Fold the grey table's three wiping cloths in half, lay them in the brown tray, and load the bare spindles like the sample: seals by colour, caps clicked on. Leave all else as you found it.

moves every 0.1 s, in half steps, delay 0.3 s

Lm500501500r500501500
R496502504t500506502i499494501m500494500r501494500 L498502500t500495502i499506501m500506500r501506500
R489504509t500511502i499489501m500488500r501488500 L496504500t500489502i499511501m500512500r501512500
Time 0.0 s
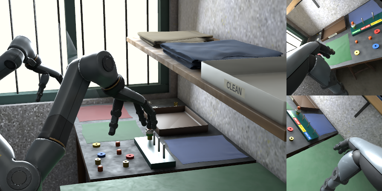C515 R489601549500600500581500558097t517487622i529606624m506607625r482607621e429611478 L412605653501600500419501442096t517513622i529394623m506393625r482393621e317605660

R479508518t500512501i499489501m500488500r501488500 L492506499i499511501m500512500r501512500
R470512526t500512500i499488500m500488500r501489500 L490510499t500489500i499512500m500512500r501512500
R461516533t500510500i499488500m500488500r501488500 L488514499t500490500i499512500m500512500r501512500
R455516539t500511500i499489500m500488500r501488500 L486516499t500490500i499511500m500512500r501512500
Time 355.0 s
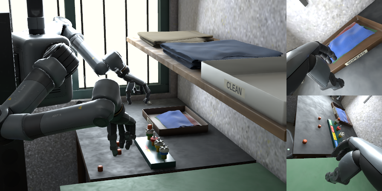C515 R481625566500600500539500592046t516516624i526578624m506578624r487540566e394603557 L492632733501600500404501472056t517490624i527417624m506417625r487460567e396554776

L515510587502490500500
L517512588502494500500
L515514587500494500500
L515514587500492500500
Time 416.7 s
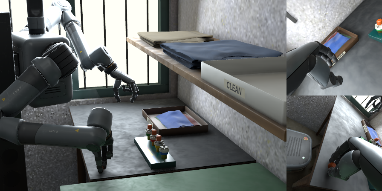C515 R461654598500600501500499600014t516528624i524558625m506559625r487540566e380605576 L478624711500600500400500494040t517482623i526425624m506426624r487460566e400533770

Rt501508498i500497499m500498498
Rt502516496i499493498m500495497r500500498
Rt502518494i499492497m500495496r500500497
Rt501516495m500494497
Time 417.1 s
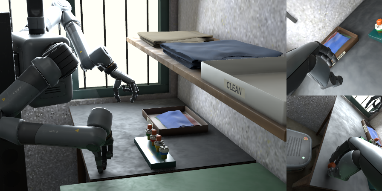C515 R461654598500600501500499600012t517528624i524558625m506555625r487540566e380605576 L478624711500600500400500494040t517482623i526425624m506426624r487460566e400533770

Ri499491497m500493497r500500497
Rt501515496i499490497r500500497
Rt502516496
Rt502516495m500492496r500500497
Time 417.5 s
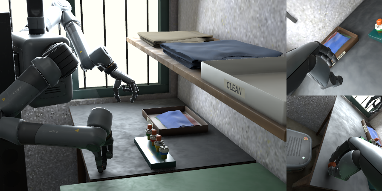C515 R461654598500600501500499600010t516531623i524558625m506556624r487540563e380605576 L478624711500600500400500495040t517482623i526425624m506426624r487460566e400533770

Rt502517495i499490496
R500498500t502518495r500501497
R502488500t502518494m500492496
R502478500r500501498
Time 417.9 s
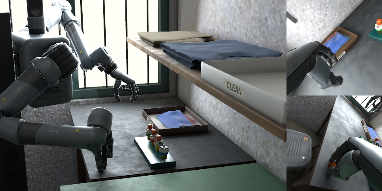C515 R461654598500600501500499600009t516531623i524558625m506555624r487540560e380605576 L478624711500600500400500495040t517482623i526425624m506426624r487460566e400533770

R506466502500500502500t503519494i499489496m500491496r500501499
R512458503498502502500r500501499
R526456504498506500500t503519494r500501499
R538460505500510500500t503520493m500491495e535510467
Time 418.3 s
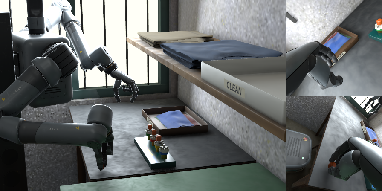C515 R462650598500600501500499600009t516531623i524558625m506555624r487541557e380605575 L478624711500600500400500495040t517482623i526425624m506426624r487460566e400533770

R550468506502516500500e545516465
R558474504500518500500i499488495m500490495
R562476505500518498500
R562476505500520498500
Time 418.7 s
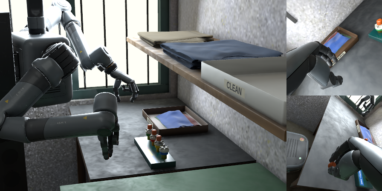C515 R468641598499600500506500600009t516531623i524558625m506555624r486542556e385607569 L478624711500600500400500495040t517482623i526425624m506426624r487460566e400533770

R562476505500520498500e556516474
R562478505500520500500e558510470
R562480507500518500500
R562484507500518498500
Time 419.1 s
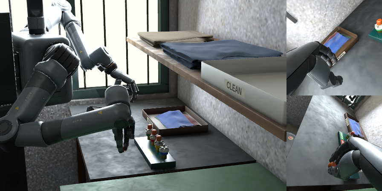C515 R483635600499600500522500598008t516532623i524558625m506554624r486542556e400613562 L478624711500600500400500495040t517482623i526425624m506426624r487460566e400533770

R564490507500520498500
R563496509500522498500
R565500509500522498500
R563502509500520498500
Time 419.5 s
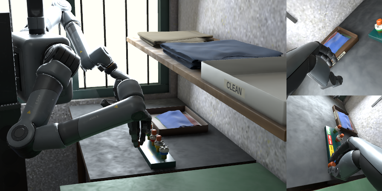C515 R496632601499600500535501594008t516532623i524558625m506554624r486542556e414615558 L478624711500600500400500495040t517482623i526425624m506426624r487460566e400533770

R558500508500518498500
R548500508500516498500i499487495m500492496
R534500505500512500500
R522500504500508500500
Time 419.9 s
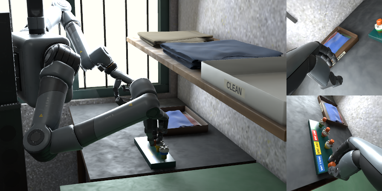C515 R509632603499600500548501588008t516532623i524558625m506554624r486542556e422617557 L478624711500600500400500494040t517482623i526425624m506426624r487460566e400533770

R510500501
hold
hold
R500500504
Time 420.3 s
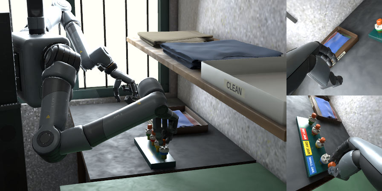C515 R516632604499600500555501584009t516531623i524558625m506554624r486542556e429618557 L478624711500600500400500494040t517482623i526425624m506426624r487460566e400533770

R499500508
R501500510
R501502514
R501502518
R500502520
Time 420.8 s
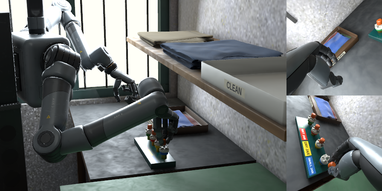C515 R516632604499600500555501584009t516531623i524558625m506554624r486542556e430618557 L478624711500600500400500495040t517482623i526425624m506426624r487460566e400533770

R502500520
R502500520
R503502516
R501504512
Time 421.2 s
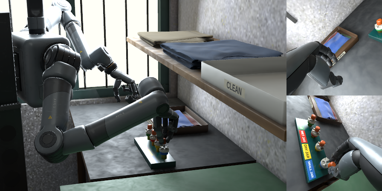C515 R516633608499600500555501584009t516531623i524558625m506554624r486542556e431619558 L478624711500600500400500495040t517482623i526425624m506426624r487460566e400533770

R499506508
R500506504
hold
hold
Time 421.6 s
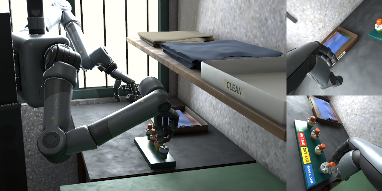C515 R516633611499600500555501584009t516531623i524558625m506554624r486542556e433619559 L478624711500600500400500495040t517482623i526425624m506426624r487460566e400533770

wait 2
R500502498
hold
R500504500
R500504500
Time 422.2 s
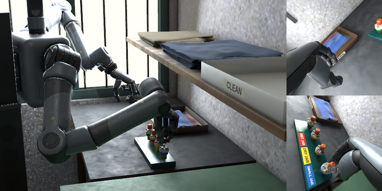C515 R516634612499600500555501584009t516531623i524558625m506554624r486542556e432620559 L478624711500600500400500495040t517482623i526425624m506426624r487460566e400533770

R500506500
R498506500
R498508500
R500506500
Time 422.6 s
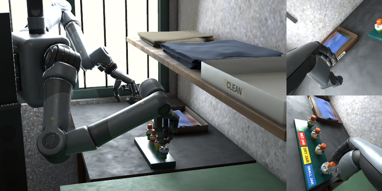C515 R516635612499600500554501584009t516531623i524558625m506554624r486542556e432620559 L478624711500600500400500495040t517482623i526425624m506426624r487460566e400533770

R500506500
R500506500
R500506500m500493497
R500506500
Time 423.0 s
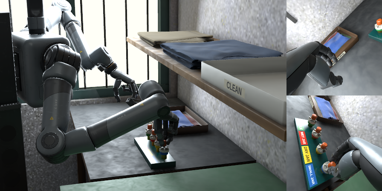C515 R516636612499600500555501584009t516531623i524558625m506554624r486542556e431620559 L478624711500600500400500494040t517482623i526425624m506426624r487460566e400533770

R500506500
R500508500
R500500500
hold
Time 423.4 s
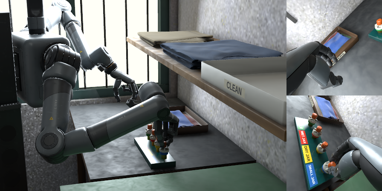C515 R516637612499600500555500584009t516532623i524558625m506554624r486542556e431620559 L478624711500600500400500495040t517482623i526425624m506426624r487460566e400533770

hold
R500500500
hold
hold
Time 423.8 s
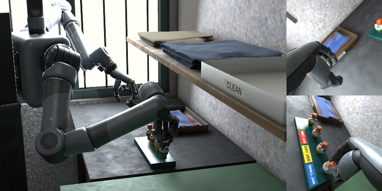C515 R516637612499600500555501584009t516532623i524558625m506554624r486542556e431620559 L478625711500600500400500494040t517482623i526425624m506426624r487460566e400533770

Rt503524491i499484494m500491495
R500506500t505536483i498478490m500485491
R500512500t505538482i498477489m500484491
R500516500
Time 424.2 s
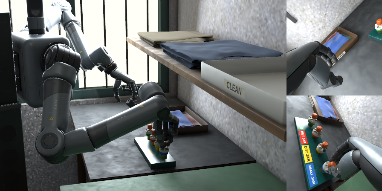C515 R516637612499600500555501584009t516532623i524558625m506554624r486542556e431620559 L478624711500600500400500495040t517482623i526425624m506426624r487460566e400533770

R500520498t507537482
R500522498
R500524498500500502500t508538481i498480491m500484491
hold
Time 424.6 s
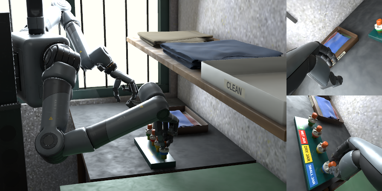C515 R516638612500600500555500584006t514533623i524557624m506553623r486542556e430620560 L478624711500600500400500495040t517482623i526425624m506426624r487460566e400533770

R500524498
R500526498
hold
hold
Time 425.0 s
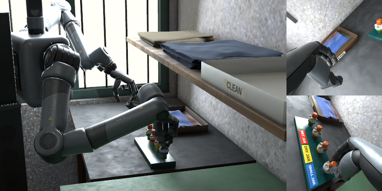C515 R516638612500600501554499584005t511533622i524556624m506552623r486542556e430620560 L478624711500600499400500494040t517482623i526425624m506426624r487460566e400533770

R500528496
hold
hold
R502508498500500502500t506520493i499490496m500493496
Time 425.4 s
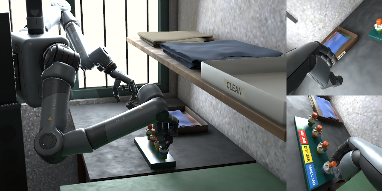C515 R516638612500600501554499584004t511533622i524556624m506551623r486542556e430620560 L478624711500600499400500495040t517482623i526425624m506426624r487460566e400533770

R500510498498500502500t501500500i500499500m500499500
R500506498t500499500i500501500m500501500
R498498498t500499500i500502500m500502500
R498498498t500500499i500502500m500502500
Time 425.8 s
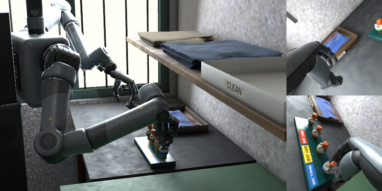C515 R517638612500600501554499584006t511532623i524556624m506552623r486542556e430621560 L478625711500600500400500494040t517482623i526425624m506426624r487460566e400533770

Rt500498500i500502500m500502500
Rt502493500i501509500m500513501r500499504
Rt504493501i501512500m500517501r500498506
Rt505496501i501510500m500515501r500498508
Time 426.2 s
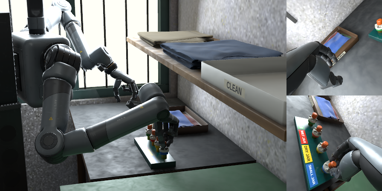C515 R516638612500600500554500584010t511530622i525559624m506554623r486542556e430620560 L478624711500600500400500494040t517482623i526425624m506426624r487460566e400533770

Ri500503501m500505501
Ri500499500r500500504
Rt501501500i500498500
Rm500499500r500500502
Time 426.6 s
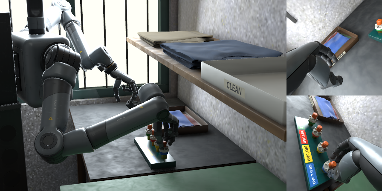C515 R516638612500600500554500584030t515524623i526570624m506570624r487540563e430620560 L478624711500600500400500494040t517482623i526425624m506426624r487460566e400533770

hold
Rt501500500
hold
R500496500
R500486500500500502500
R498476500
R498474498
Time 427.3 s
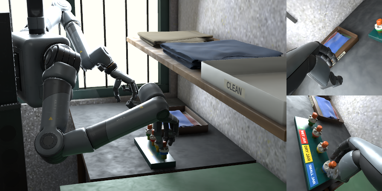C515 R516638612500600500554500584028t517525623i525569624m506569625r487540567e430620560 L478624711500600500400500495040t517482623i526425624m506426624r487460566e400533770

R498476498
hold
R500496500
hold
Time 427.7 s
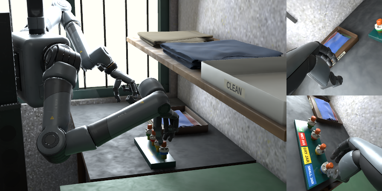C515 R516633611499600500554500584028t517525623i525569624m506569625r487540567e432619558 L478624711500600500400500495040t517482623i526425624m506426624r487460566e400533770

hold
Rt500503500i500497500m500496500
Rt500504500i500496500m500495500
Rt500504500i500496500m500495500
Rt500504500i500496500m500495500
Rt500503500i500496500m500495500
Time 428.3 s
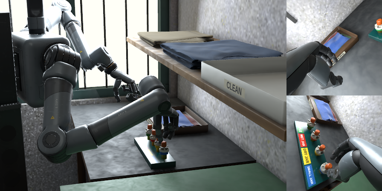C515 R516632611499600500554500584025t517526623i525567624m506567625r487540567e433619558 L478624711500600500400500495040t517482623i526425624m506426624r487460566e400533770

Rt500503500i500496500m500495500
Rt500504500i500495500m500495500
Ri500495500m500495500
Rt500504500i500495500m500495500
